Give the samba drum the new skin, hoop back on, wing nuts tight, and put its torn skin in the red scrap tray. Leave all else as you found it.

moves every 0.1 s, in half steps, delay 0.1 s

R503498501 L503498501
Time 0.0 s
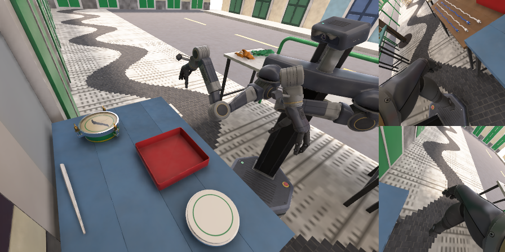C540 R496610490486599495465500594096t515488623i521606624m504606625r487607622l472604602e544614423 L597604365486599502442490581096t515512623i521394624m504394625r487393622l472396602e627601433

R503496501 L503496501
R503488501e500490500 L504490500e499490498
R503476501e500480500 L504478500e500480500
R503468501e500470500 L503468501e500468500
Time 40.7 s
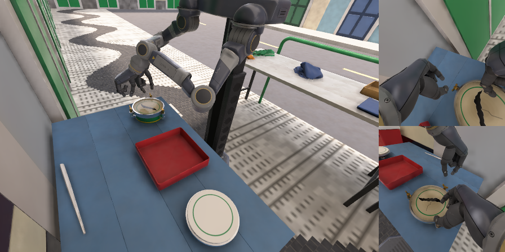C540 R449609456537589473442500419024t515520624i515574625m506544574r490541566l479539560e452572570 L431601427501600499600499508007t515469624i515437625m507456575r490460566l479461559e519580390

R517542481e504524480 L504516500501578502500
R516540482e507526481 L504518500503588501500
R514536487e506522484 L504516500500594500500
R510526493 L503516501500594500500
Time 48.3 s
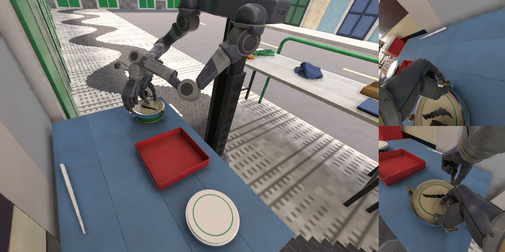C540 R453623450537589472441499419018t518523623i516568624m507544572r490540565l478540558e454580565 L432620427500600500512500599007t516469624i515437625m507456575r490460566l479461559e504585420

hold
Lt499501500
L504494498500506500500
L503476496500520500500i500502500
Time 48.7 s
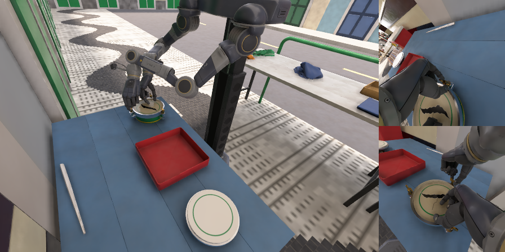C540 R453623450537589472441499419018t518523623i516568624m507544572r490540565l478540558e454580565 L432620427500600500504500600006t516467624i515437625m507456575r490460566l479461559e503584421

L505466496500542500500e518504463
L503480496500574500500e540516444
L503496496500600500500i500500501e562528435
L502500499502608499500i500499500
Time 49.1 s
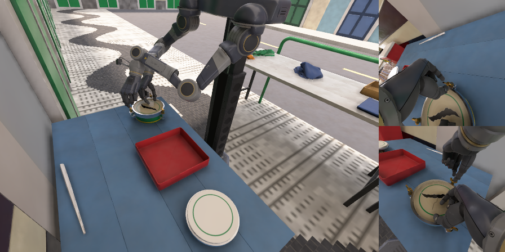C540 R453623451537589472441499419017t518523623i516568624m507544572r490540565l478540558e454580565 L432615427500600500536500593006t515468624i515439625m507456575r490460566l479461559e507586414

L502500499502608499500i500499500
L502500499501610502500e563512446
L502498499501610502500
L502498499501606502500
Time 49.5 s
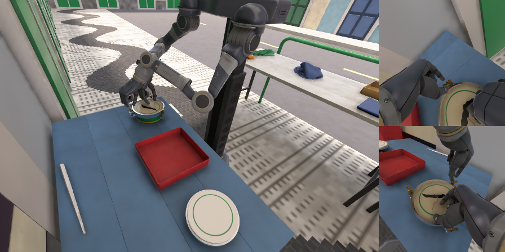C540 R453623450537589472441499419017t518523623i516568624m507544572r490540565l478540558e454580565 L433615427501600500593499537006t515468624i515438625m507456575r490460566l479461559e522591401

L500498500503604501500
L501500497502604499500
L500500496502604499500
L499498498503606501500
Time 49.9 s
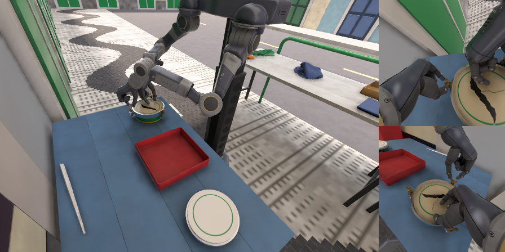C540 R453623450537589472441499419018t518523623i516568624m507544572r490540565l478540558e454580565 L433615427501600499591499459006t515468624i515438625m507456575r490460566l479461559e525587392

L500498500503608501500
L500498500500610500500
L500498500500608500500
L500498500503604501500
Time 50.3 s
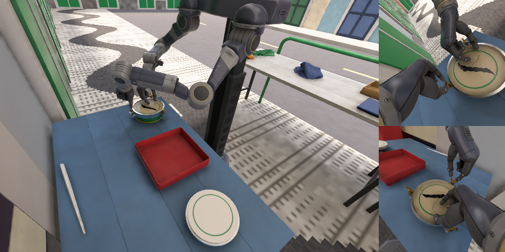C540 R453623450537589472441499419018t518523623i516568624m507544572r490540565l478540558e454580565 L433615426500600499533499406006t515468624i515438625m507456575r490460566l479461559e512575391

L502500499503596501500
L502512499500554500500
L502528499500500500500e500500504
L505530496498452501500
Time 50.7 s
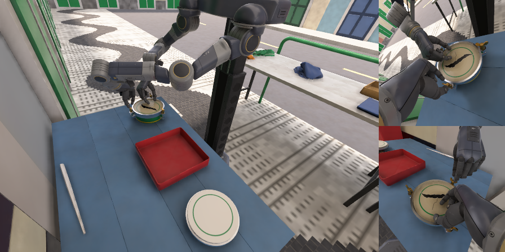C540 R453623451537589472441499419018t518523623i516568624m507544572r490540565l478540558e454580565 L432616427500600500470500404006t515468624i515438625m507456575r490460566l479461559e496562402

L504516494498418501500
L503502496500402500500
L504498498500394500500
L503498501501392502500t503500500e586560477
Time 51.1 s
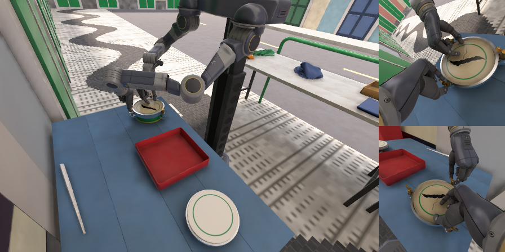C540 R453623450537589472441499419018t518523623i516567624m507544572r490540565l478540558e454580565 L432620426500600499522499402007t513469624i515438625m507456575r490460566l479461559e510574393

L503498501501396502500
L503500501501398502500
L500500500501398502500t503500501
L500498500498400501500
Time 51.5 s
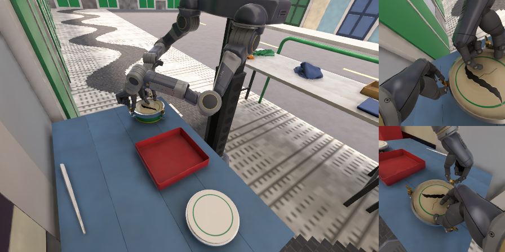C540 R453623450537589472441499419018t518523623i516568624m507544572r490540565l478540558e454580565 L433620426501600500584499447008t514469624i515437625m507456575r490460566l479461559e526586391

L500498500498398501500t503499500
L500500500498394501500
L501500497498392501500i499502500e459508548
L501498497498390501500
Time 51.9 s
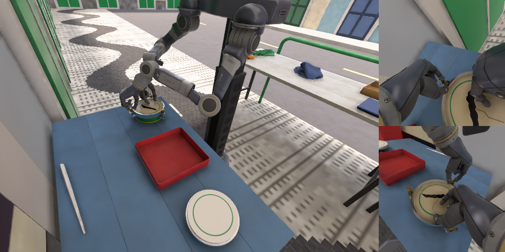C540 R453623450537589472441499419018t518523623i516568624m507544572r490540565l478540558e454580565 L433620427501600500598499520008t516469625i516437626m507456575r490460566l479461559e526592399

L501498497498390501500
L501500497498390501500t500499500e423472558
L501500497500390500500
L504496498500400500500t499499500
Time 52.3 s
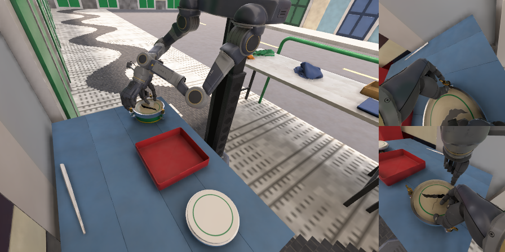C540 R453623450537589472442499419018t518523623i516568624m507544572r490540565l478540558e454580565 L432620427500600500551500586007t517469624i515438626m507456575r490460566l479461559e512589411

L504480500499454498500
L504466498499514498500
L505474496500564500500t499500500i500501499e532514452
L504492498501596502500e558526435
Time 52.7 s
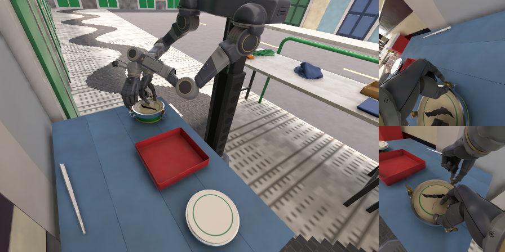C540 R453623450537588472442499419018t518523623i516568624m507544572r490540565l478540558e454580565 L432616427501600500518500598006t516468625i515438626m507456575r490460566l479461559e504585418

L502500499500608500500i500499500e570528436
L500500500500608500500
L501500502502608499500
L503500501503610501500e557502447
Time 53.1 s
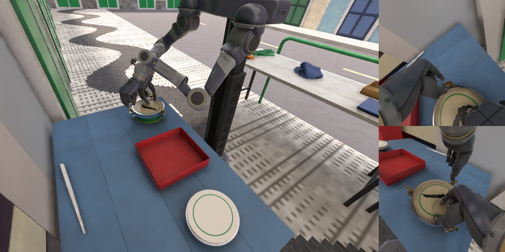C540 R453623450537589472441499419018t518523623i516568624m507544572r490540565l478540558e454580565 L432615426501600499581500559006t515468625i515438625m507456575r490460566l479461559e518590404

L502498499501608502500
L501498497501604502500
L501498497503604501500
L501498497503604501500
